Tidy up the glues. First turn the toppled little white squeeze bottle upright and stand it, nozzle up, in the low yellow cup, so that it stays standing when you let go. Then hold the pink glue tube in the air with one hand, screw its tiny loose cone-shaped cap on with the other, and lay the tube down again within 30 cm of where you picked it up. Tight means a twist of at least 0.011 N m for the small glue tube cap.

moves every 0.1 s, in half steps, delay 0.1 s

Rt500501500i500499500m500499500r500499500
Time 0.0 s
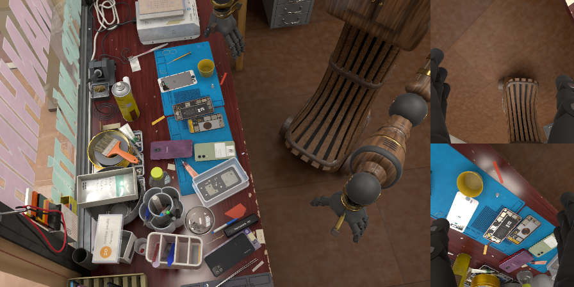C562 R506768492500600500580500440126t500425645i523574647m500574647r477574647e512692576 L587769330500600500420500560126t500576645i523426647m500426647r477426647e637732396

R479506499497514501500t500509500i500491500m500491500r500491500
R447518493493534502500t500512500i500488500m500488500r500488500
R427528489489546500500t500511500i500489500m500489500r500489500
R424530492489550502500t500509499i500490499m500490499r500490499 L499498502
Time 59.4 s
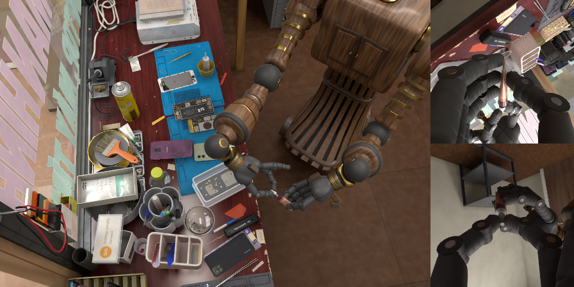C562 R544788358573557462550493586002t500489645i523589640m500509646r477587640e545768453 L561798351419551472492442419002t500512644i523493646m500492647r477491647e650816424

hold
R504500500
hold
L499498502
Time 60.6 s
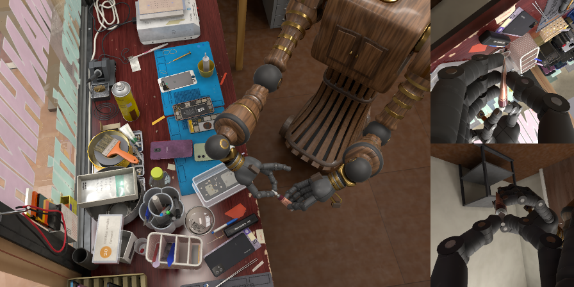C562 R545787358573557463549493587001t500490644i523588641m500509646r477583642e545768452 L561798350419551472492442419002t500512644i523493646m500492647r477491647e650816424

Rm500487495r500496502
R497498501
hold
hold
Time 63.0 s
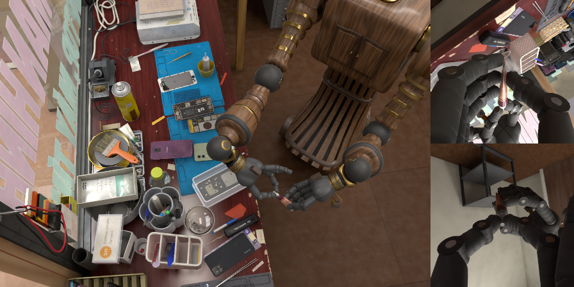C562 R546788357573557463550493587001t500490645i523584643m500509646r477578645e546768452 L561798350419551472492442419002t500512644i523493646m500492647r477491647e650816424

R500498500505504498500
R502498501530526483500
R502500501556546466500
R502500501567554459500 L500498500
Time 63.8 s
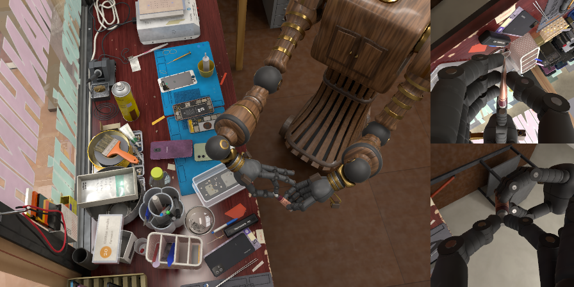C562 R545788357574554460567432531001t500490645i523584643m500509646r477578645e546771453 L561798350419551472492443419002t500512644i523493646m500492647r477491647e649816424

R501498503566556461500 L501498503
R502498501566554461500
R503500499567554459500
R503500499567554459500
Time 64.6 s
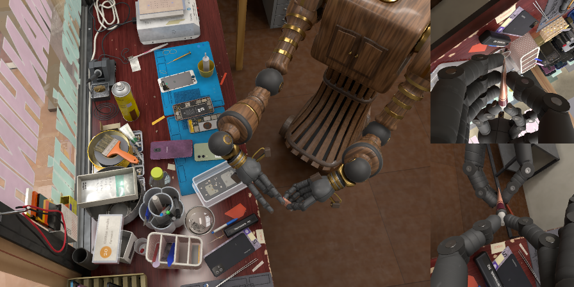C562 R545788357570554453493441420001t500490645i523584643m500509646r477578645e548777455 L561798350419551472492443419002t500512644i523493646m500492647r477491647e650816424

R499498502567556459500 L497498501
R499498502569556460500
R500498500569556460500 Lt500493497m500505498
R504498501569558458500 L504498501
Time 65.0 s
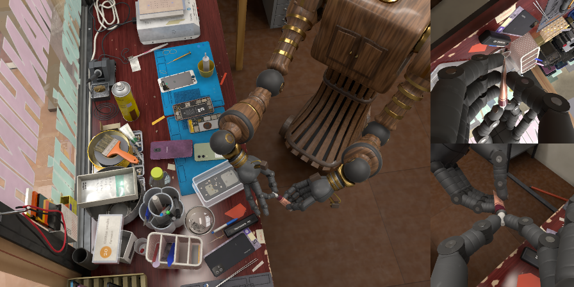C562 R545788357568557453446496416001t500490645i523584643m500509646r477578645e549778455 L560798350419552472492443419002t500512644i523493646m500492647r477491647e649816424

R502498501571558459500 L502498501
R497500501571556459500
R496500500569558458500
R498500499571558459500
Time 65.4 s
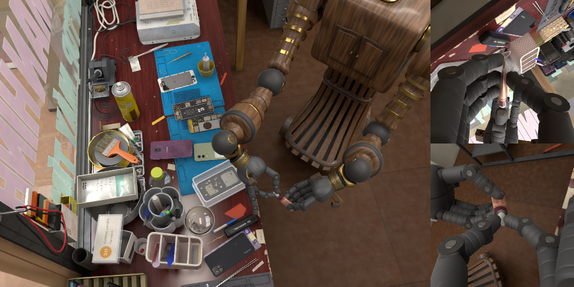C562 R546788357567560456426553459001t500490645i523584643m500509646r477578645e549776454 L561798350419551472492443419002t500512644i523493646m500492647r477491647e650816424

R500498500574558457500
R502496501574560457500
R500498500574560457500
R500500500572560457500
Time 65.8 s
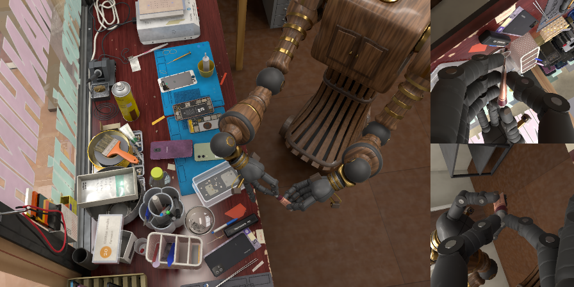C562 R545788357568562460446579529001t500490645i523584643m500509647r477578645e548772453 L561798350419551472492442419002t500512644i523493646m500492647r477491647e650816424

R503500499572560457500
R500498500566554461500 L501498503
R501496503541532477500 L501496503
hold
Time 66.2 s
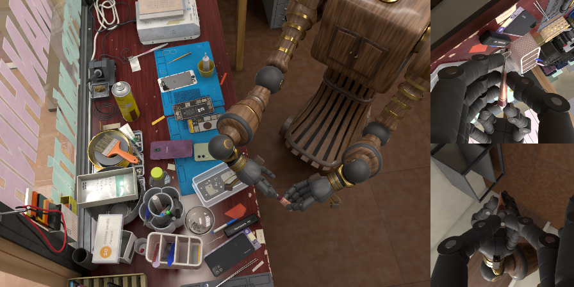C562 R545789357570560462494558581001t500490645i523584643m500509647r477578645e547769452 L561798350419551472491443419002t500512645i523493646m500492647r477491647e650816424

hold
hold
L503498499
R503498499500500500500t500507497i500505497m500488494
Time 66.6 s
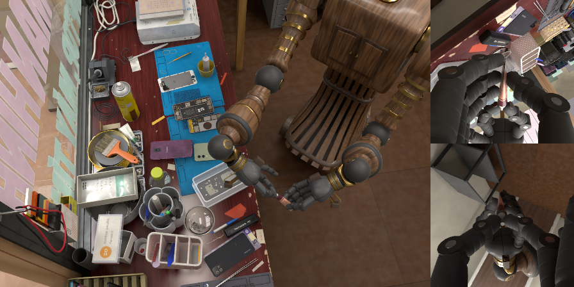C562 R545789357570560462500553585001t500490645i523584643m500509647r477578645e547769452 L561798350419551472492443419002t500512645i523493646m500492647r477491647e650816424

Rt500503499i500502499m500494498
Rt500499500i500500501m500501500
R499498502t500498500m500502500
Rt500497500i500499501m500503500
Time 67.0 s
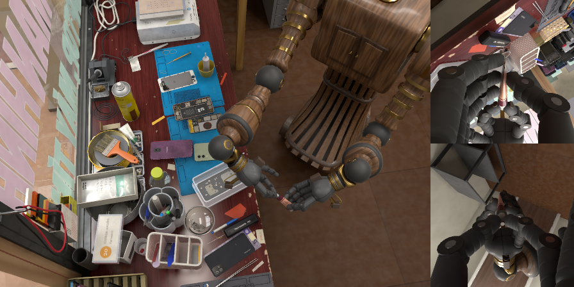C562 R546788356570560463500553585002t500489645i523585642m500509647r477578645e547768452 L561798350419551472492443419002t500512645i523493646m500492647r477491647e650816424

Rt500496500i500498502m500504500 L499498502
Rt500494500i500505497m500505500r500508496
Ri500510493r500513493
Ri500512492r500514492
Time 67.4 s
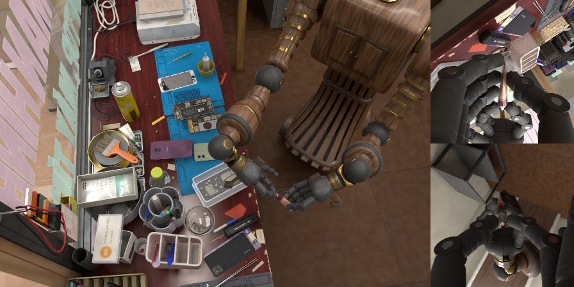C562 R545788357570560462500553585008t500486645i523584643m500512647r477578645e546768452 L561798350419551472492443419002t500512644i523493646m500492647r477491647e649816424

R501498503i500516488r500513491 L501498503
Rr500511492
R497500501481484510500t500493500i500508493m500507500r500508494
R497500501452460525500i500506495r500505496
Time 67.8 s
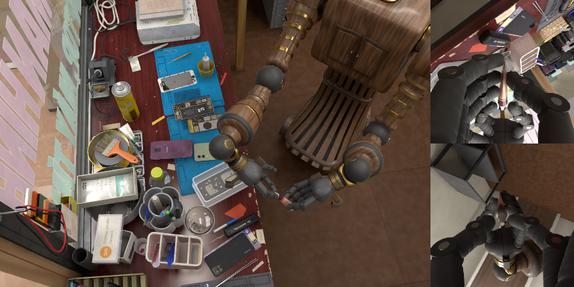C562 R546788357570560463500553585015t500482645i523597634m500516647r477595635e547769452 L561798350419551472492442419002t500512644i523493646m500492647r477491647e650816424

R499498502433444535500r500504497
R500498500428440537500
R502500501428440537500
R502500501430440538500r500501499
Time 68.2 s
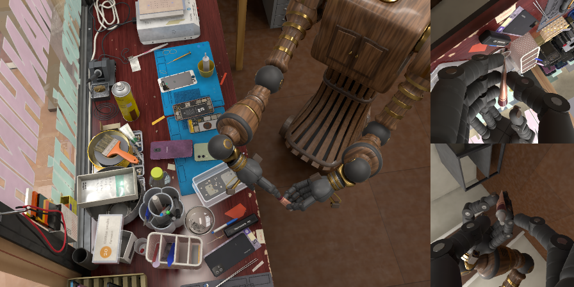C562 R545788357570560462464576554027t500477645i523601631m500522647r477601630e546769452 L561798350419551472492443419002t500512644i523493646m500492647r477491647e649816424

R503500499430438538500
R503498499428440537500
R499496497444464524500 L497494501506498500500
R491494495468500499500 L489490502520492499500
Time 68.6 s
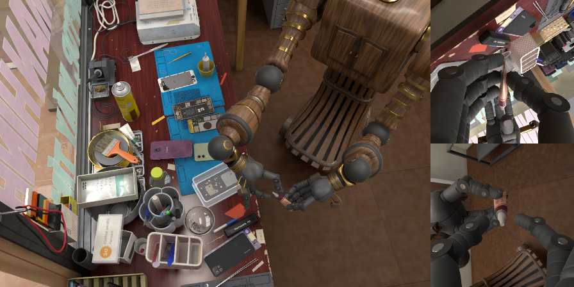C562 R546788356571560462430568478029t500476645i523602629m500522647r477602629e546769452 L561798350419551472492443419002t500512644i523493646m500492647r477491647e650816424

R487492495485522484500 L485486507529490498500
R488492493489528479500 L483486506529490498500
R493494491489528479500 L484488503529488498500
R495496492490530481500 L487488501530488499500
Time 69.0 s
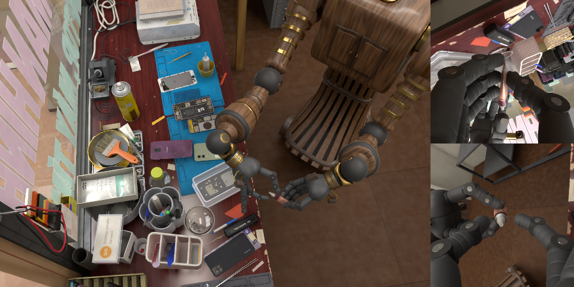C562 R543787355569548446432568472029t500476645i523602629m500522647r477603629e547779457 L557796351421557477497458409002t500512644i523493646m500492647r477491647e644813421

R494496493491532484500 L486486503530490499500
R493496495490532486500 L483486504529490498500
R493498495490532488500 L483486504529490498500
R493498497492534488500 L483486504529490498500
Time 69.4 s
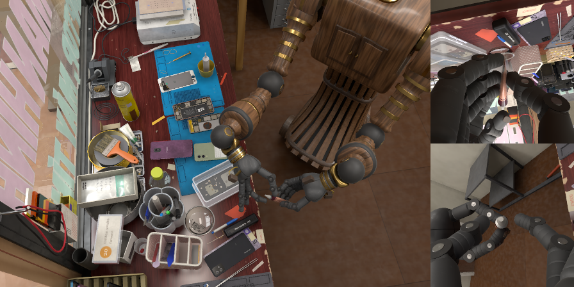C562 R541786353559535428436575483029t500476645i523602629m500522647r477603629e551792463 L554794352424563484505480402002t500512644i523493646m500492647r477491647e639808417

R496498499493534491500 L485486505529488498500
R500496500492534493500 L486486508529488498500
R497496501493526495500 L487488506522494500500
R494500500497512497500 L491496501509498499500
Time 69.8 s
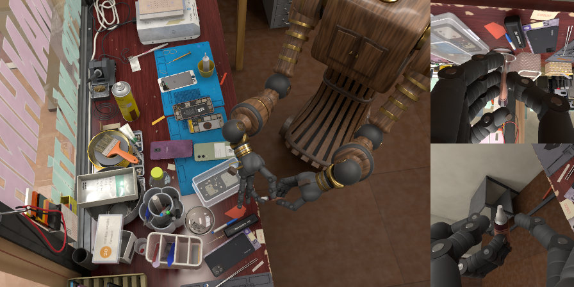C562 R540785352541526413438578495029t500476645i523602629m500522647r477603629e560802469 L551791353426567491513502401002t500512644i523493646m500492647r477491647e636803413

L496500499
R500500500500500500500
R501498503
hold
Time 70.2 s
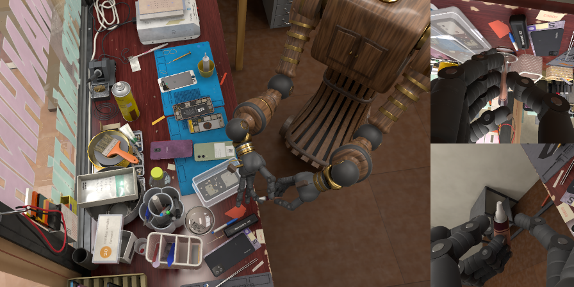C562 R539785351536525410439579497029t500476645i523602629m500522647r477603629e562804470 L550791353426567494514506401002t500512644i523493646m500492647r477491647e635802412

hold
R503500499
hold
hold
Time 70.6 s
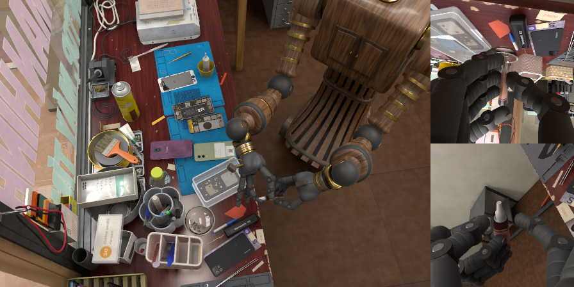C562 R539785352536525410439579497029t500476645i523602629m500522647r477603629e562804470 L550791353426567493514506401002t500512644i523493646m500492647r477491647e635802412

hold
Rt500501500m500499500
R501500503t500502499m500497499
R503500503t500506499i500499501m500492498r500497503 L500498500
Rt500501500i500500499m500498500r500500501
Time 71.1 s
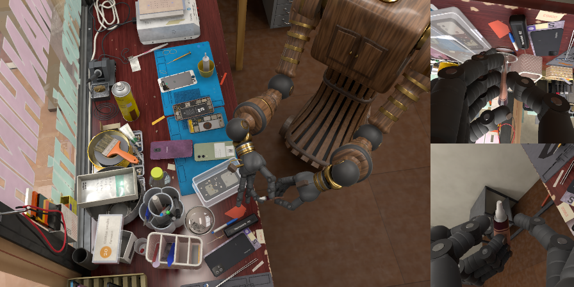C562 R539786352536525410439579497027t500476645i523602629m500521646r477603629e562804470 L550791353426567493514506401002t500512644i523493646m500492647r477491647e635802412

R502500501t500504499i500499501m500495499r500498502
Rt500502500i500501499m500499501r500501499
Rt500504500m500496500
R501496503m500497501
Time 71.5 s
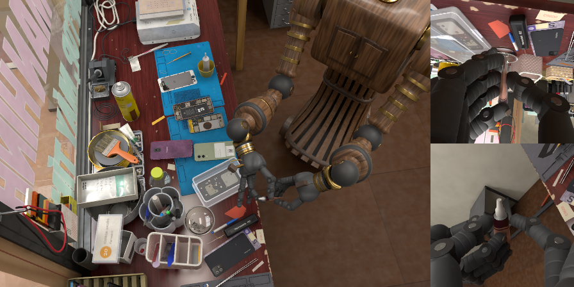C562 R539786352536525410439579497019t500480644i523601631m500517646r477600632e563804470 L550791353426567494514506401002t500512644i523493646m500492647r477491647e635802412

Rt500504500m500496500 L502498501
Rt500499500m500499500 L501500498
R501500498t500503499i500501499m500495498r500502498
Rt500506498i500498501m500491496r500499500
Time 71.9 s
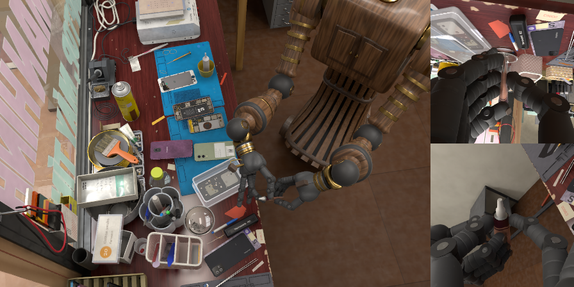C562 R539786352537525410439579497016t500481645i523601631m500515647r477600632e563804470 L550791353426567493514506401002t500512645i523493646m500492647r477492647e635802412

Rt500509497i500495504m500488495r500496504
Ri500493506r500494505
Ri500494504r500494504
Ri500496503r500495504
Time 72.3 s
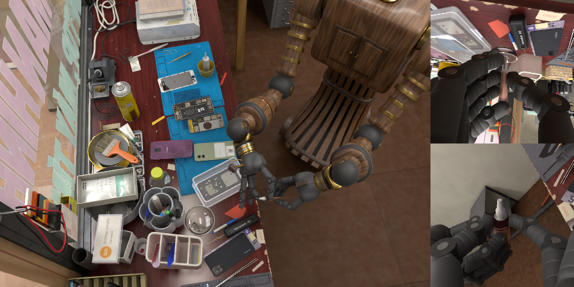C562 R540786352537525410439579497014t500482644i523593637m500514646r477595636e563804470 L550790353426567493514506401002t500512645i523493646m500492647r477492647e635802412

Ri500497502r500496503
Ri500495503r500495503
Ri500497502r500497502
Ri500497502
Ri500497502r500498501
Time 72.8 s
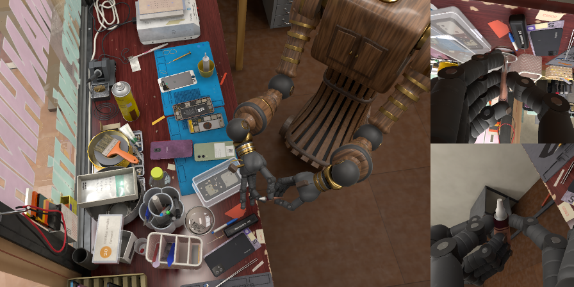C562 R540786352537525410439579497013t500482644i523587641m500514646r477588640e563804470 L550790353426567493514506401002t500512645i523493646m500492647r477492647e635802412

Ri500498501
hold
R496498505r500498501
Ri500499500r500497501
Li500503499r500506497
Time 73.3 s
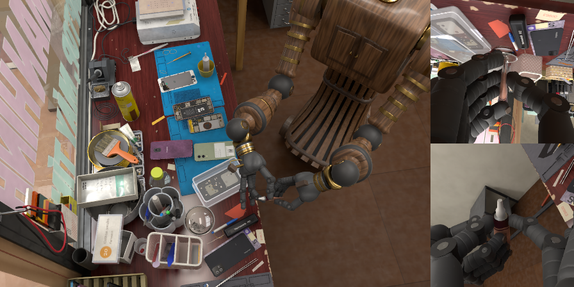C562 R539786352537525410439579497013t500482644i523585642m500514646r477585642e562804470 L550791353426567493514506401002t500512645i523493646m500492647r477491647e635802412

Rt500508497i500497501r500497501
R497500501i500496502r500496502 L500500500
Ri500496502r500495502 Lt500497499i500501500m500503499r500503499
Ri500496502 Lt500501500i500501500m500501500r500500501
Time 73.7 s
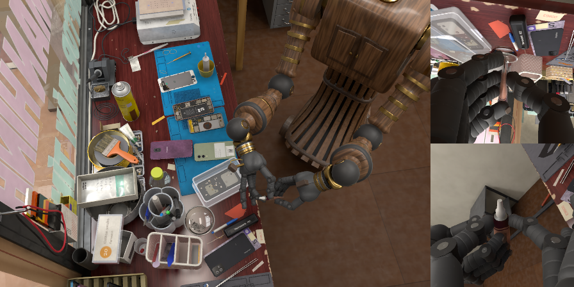C562 R539786352537525410439579497013t500482644i523582643m500514646r477581644e563804470 L550791353426567493514506401002t500512645i523493646m500492647r477491647e635802412

L502498501t500502500i500498500m500498500r500498500
Lt500503500i500497500m500497500r500497500
Lt500503500i500495500m500496500r500496500
R503498499 Lt500504500i500493500m500493500r500494500
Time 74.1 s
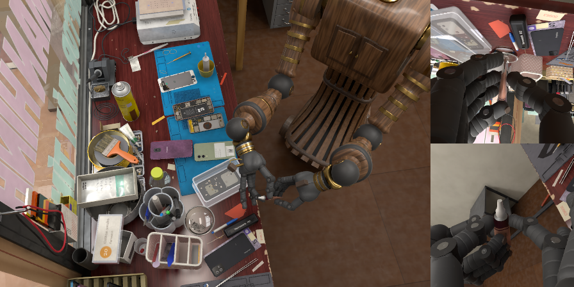C562 R539786352536525410439579497013t500483644i523579645m500514646r477577645e562804470 L550791353426567493514506401007t500515645i523491646m500490647r477489647e635802412

Lt500502500i500494500r500495499
Li500495500r500497499
hold
hold
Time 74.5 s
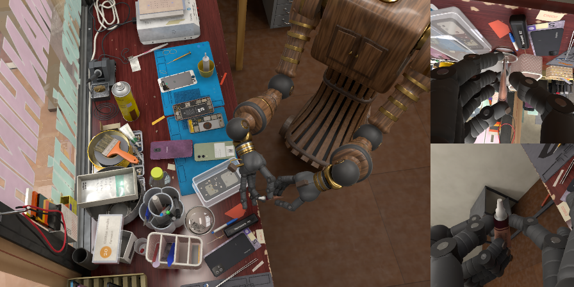C562 R539786352536525410439579497013t500483644i523579645m500514646r477577645e562804470 L550790353426567493514506401015t500517645i523485646m500484647r477484647e635802412

L511490500t500508500i500492500m500492500r500492500
L529474502i500492500
L541462505
L541460505
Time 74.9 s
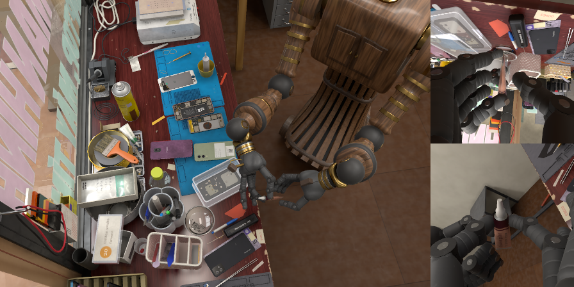C562 R539786352537525410439579497013t500483644i523579645m500514646r477577645e563804470 L554787353426567493514506401027t500523645i523479646m500478647r477478647e636802411

L533468504t500502500
R499500502 L525478503
L516484504
hold
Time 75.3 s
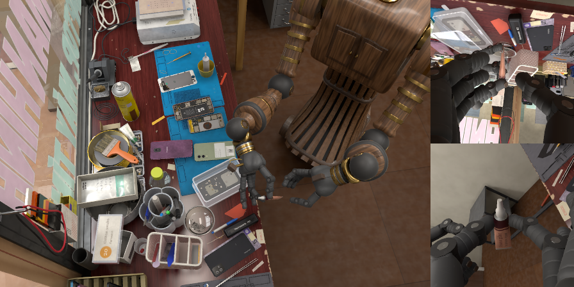C562 R539786352536525410439579497013t500483644i523579645m500514646r477577645e563804470 L560781354426567493514506401031t500525645i523477646m500476647r477476647e639802408

R501498498
hold
hold
hold
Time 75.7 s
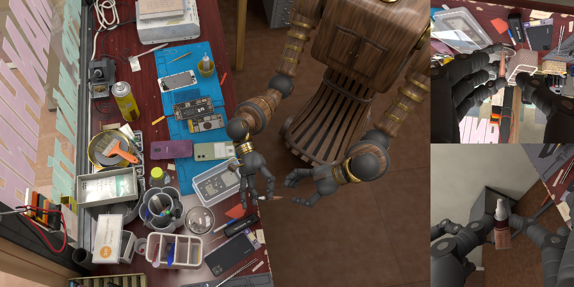C562 R539786352537525410439579497013t500483644i523579645m500514646r477577645e563804470 L561781354426567493514506401031t500525645i523476646m500476647r477476647e640801407

hold
L499498502
R499500502 L497498503
hold
hold
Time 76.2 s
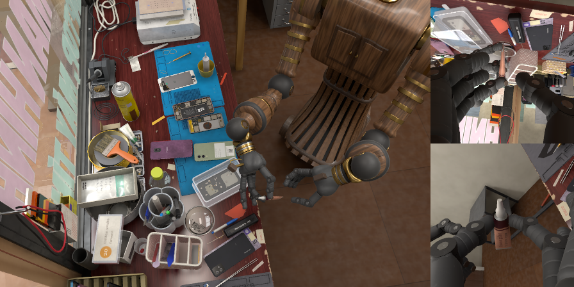C562 R539786352537525410439579497013t500483644i523579645m500514646r477577645e562804470 L561780354426567493514506401031t500525645i523476646m500476647r477476647e640801407

hold
R458482514517506500500
R418466529535510498500
R405464541542512497500
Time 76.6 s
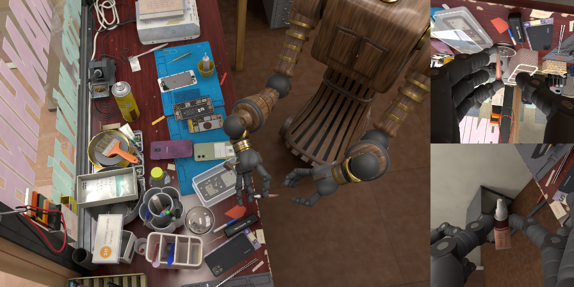C562 R533783354534532412439579506013t500483644i523579645m500514646r477577645e560803470 L561780354426567493514506401031t500525645i523476646m500476647r477476647e639801407

R407478548543514495500
R411492554540516496500
R414504557538516495500
R417516561536516495500
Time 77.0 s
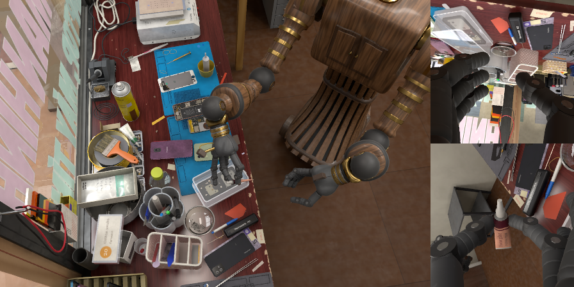C562 R513781365527558423445575537013t500483644i523579645m500514646r477577645e543792469 L560780354426567493514506401031t500525645i523476646m500476647r477476647e639801407

R420524564534516494500
R421532562534514496500 L502498501
R417536561532514495500 L498500499
R417536561533516493500
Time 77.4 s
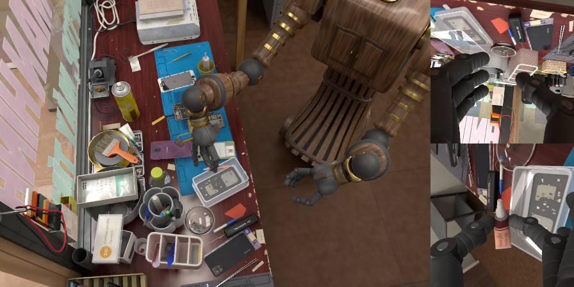C562 R497786378522573435452566558013t500483644i523579645m500514646r477577645e532785473 L561780354426567493514506401031t500525645i523476646m500476647r477476647e640801407

R419532561532516495500
R421528562534518496500
R421528562534518494500
R426526566534520494500
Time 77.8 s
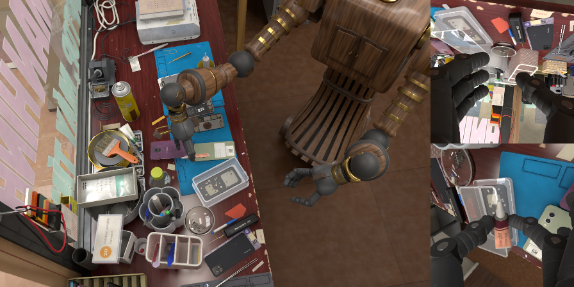C562 R478794392519586453464551578013t500483644i523579645m500514646r477577645e523777476 L560780354426567493514506401031t500525645i523476646m500476647r477476647e640801407

R432526573536522495500
R439528577536522496500
R447530583537522497500
R457534586537524497500
